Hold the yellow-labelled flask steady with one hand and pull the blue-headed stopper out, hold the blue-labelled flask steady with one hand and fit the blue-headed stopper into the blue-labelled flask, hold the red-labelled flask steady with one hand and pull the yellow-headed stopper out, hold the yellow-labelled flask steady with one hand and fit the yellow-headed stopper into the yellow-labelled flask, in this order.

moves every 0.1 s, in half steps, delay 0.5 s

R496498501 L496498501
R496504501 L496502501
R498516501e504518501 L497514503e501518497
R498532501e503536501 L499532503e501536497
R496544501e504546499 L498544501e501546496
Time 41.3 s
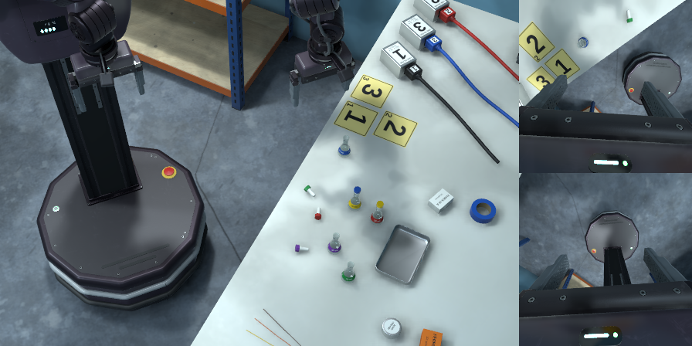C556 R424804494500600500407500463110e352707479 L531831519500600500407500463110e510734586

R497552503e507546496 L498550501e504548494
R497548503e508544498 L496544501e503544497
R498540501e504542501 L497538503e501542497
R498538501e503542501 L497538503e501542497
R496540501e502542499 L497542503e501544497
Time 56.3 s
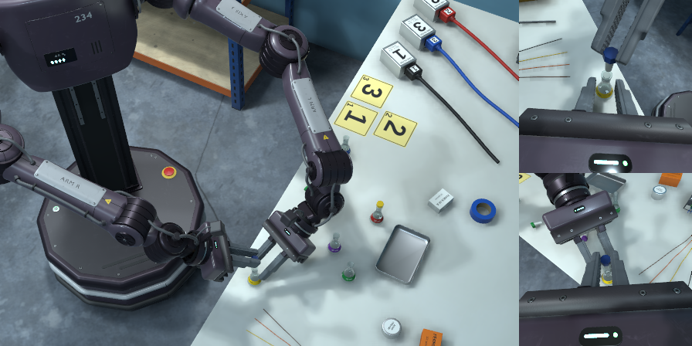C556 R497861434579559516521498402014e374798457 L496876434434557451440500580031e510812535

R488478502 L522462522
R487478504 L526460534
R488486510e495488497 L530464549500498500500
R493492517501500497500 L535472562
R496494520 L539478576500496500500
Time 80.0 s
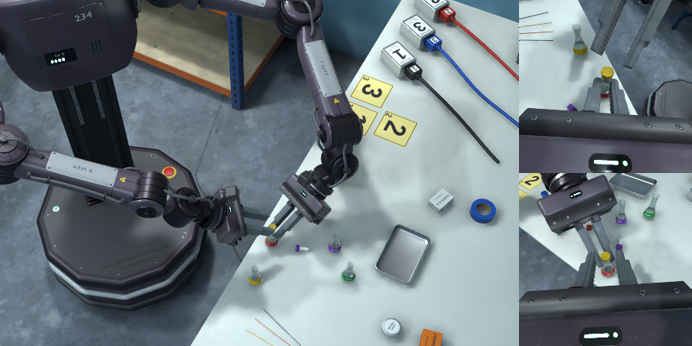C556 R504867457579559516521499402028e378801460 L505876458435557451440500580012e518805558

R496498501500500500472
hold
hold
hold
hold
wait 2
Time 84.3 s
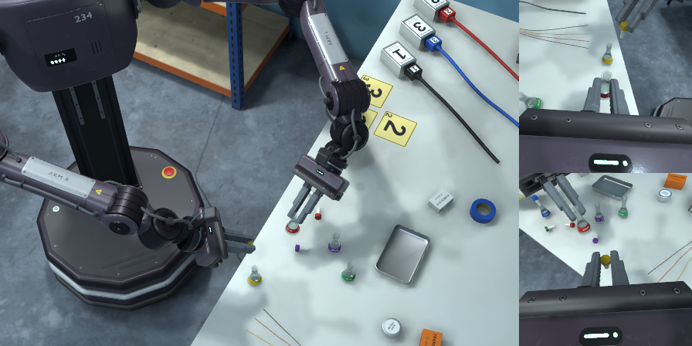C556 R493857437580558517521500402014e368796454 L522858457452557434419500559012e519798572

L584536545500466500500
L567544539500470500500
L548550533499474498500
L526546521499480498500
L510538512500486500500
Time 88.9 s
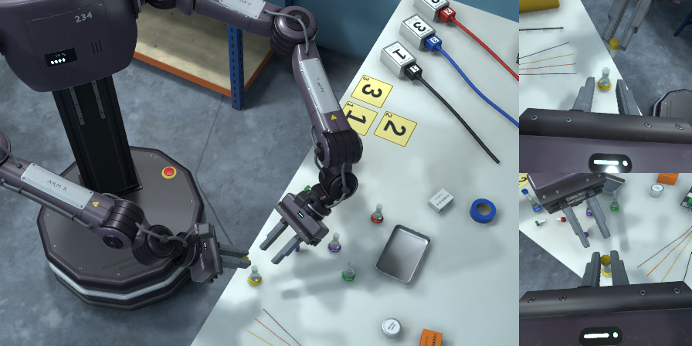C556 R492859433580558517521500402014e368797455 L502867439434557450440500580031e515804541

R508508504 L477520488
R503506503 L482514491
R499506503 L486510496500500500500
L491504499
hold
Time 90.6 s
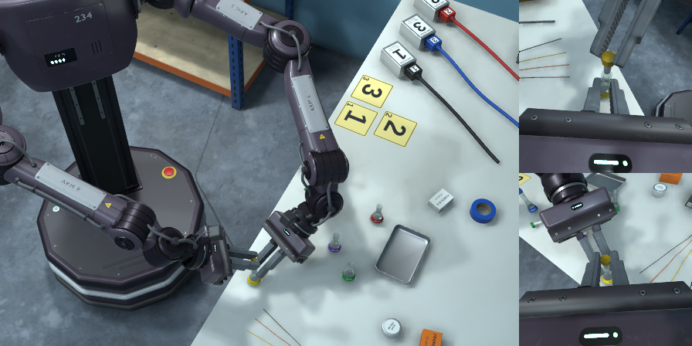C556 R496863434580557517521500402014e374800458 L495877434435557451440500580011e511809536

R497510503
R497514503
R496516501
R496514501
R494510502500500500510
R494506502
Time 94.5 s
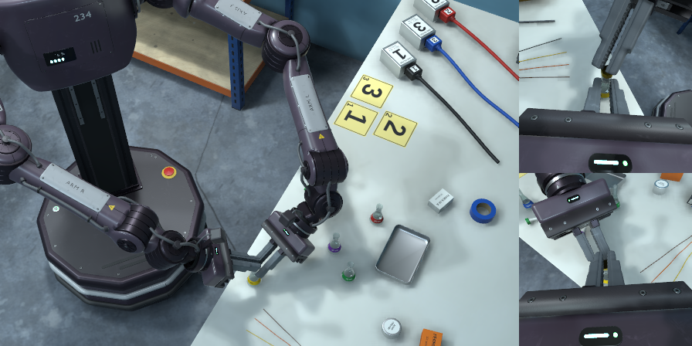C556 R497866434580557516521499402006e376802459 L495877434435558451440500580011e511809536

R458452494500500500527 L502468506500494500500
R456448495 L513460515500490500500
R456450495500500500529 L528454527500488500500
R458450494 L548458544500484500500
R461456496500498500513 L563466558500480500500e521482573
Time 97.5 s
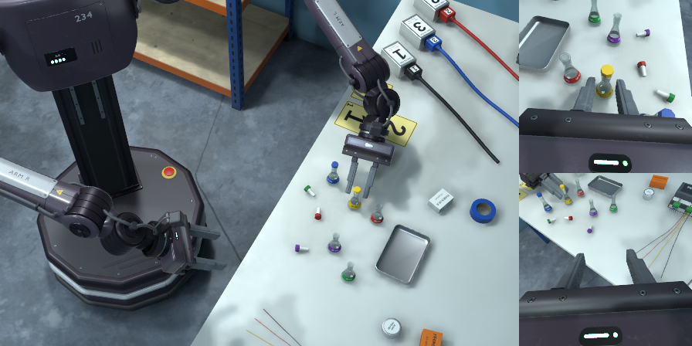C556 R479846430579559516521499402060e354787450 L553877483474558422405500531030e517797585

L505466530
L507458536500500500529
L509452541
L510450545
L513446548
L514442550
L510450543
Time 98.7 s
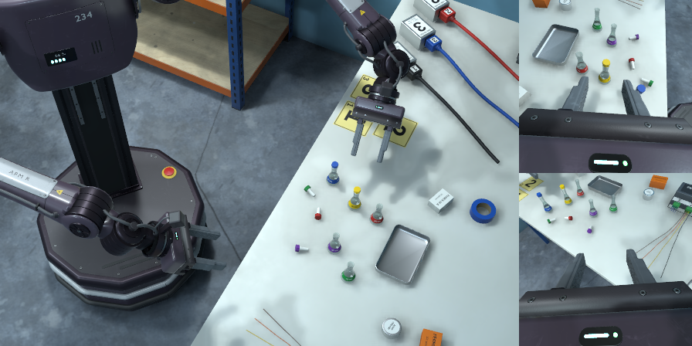C556 R479846430579559516521499402060e354787450 L559858500475558422405500531060e513782597

hold
hold
hold
hold
hold
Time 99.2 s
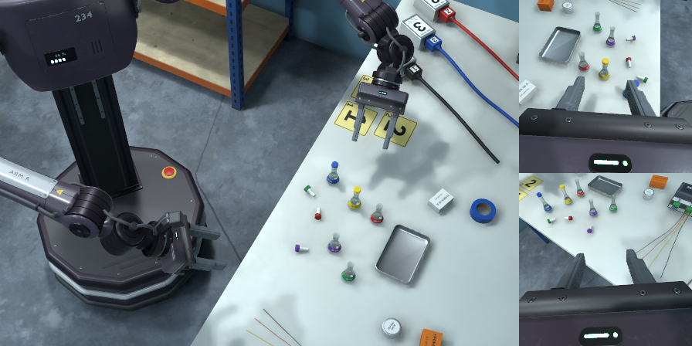C556 R479846430579559516521499402060e354787450 L559855503474558422405500531059e513780598

hold
hold
hold
hold
hold
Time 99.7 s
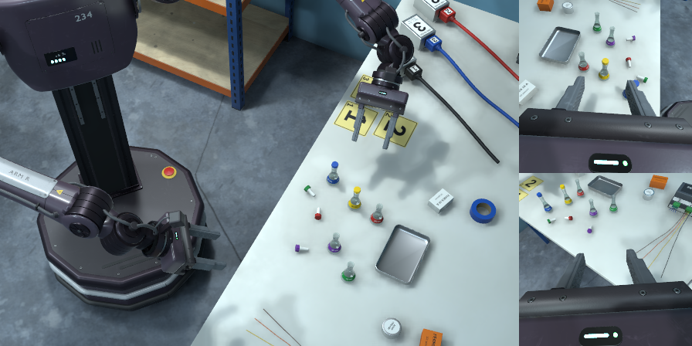C556 R479846430579559516521499402060e354787450 L559855503474558422405500531059e513780598

hold
hold
hold
hold
hold
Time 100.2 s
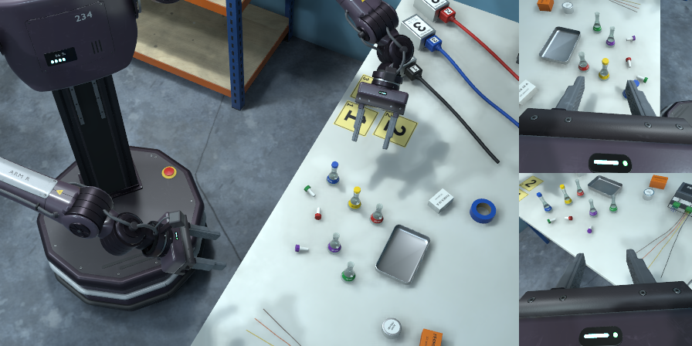C556 R479846430579559516521499402060e354787450 L559855503474558422405500531059e513780598

done
